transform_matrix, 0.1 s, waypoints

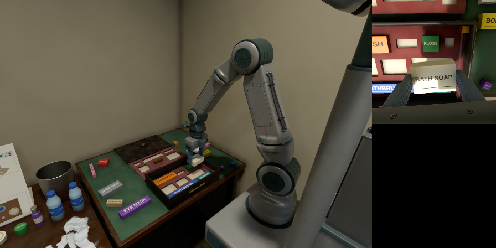R 440 12 100, 0 0 -100, 8 -100 0, 68. Base. Camera -130 566 638, 69 -59 -41, -64 -77 2
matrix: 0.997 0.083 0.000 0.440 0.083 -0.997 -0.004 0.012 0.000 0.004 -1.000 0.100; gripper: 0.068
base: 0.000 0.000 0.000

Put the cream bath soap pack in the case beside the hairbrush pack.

matrix: 0.998 0.057 0.000 0.436 0.057 -0.998 -0.004 0.066 0.000 0.004 -1.000 0.099; gripper: 0.061
